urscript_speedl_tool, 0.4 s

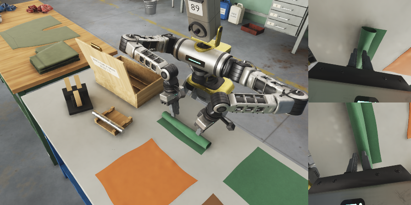R 99 730 767, 17 97 -19, -75 0 -66, 14. L 200 730 650, -17 97 19, -75 0 -66, 15. Base. Camera 780, 0 66 76, 100 0 0

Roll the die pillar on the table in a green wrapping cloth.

speedl(in_tool([-0.007, -0.006, 0.021, 0.00, 0.00, 0.00]), a=5) # right
rq_move(221) # right
speedl(in_tool([0.005, -0.005, 0.023, -0.01, 0.00, 0.00]), a=5) # left
rq_move(220) # left
set_base([0.000, 0.000, 0.000])
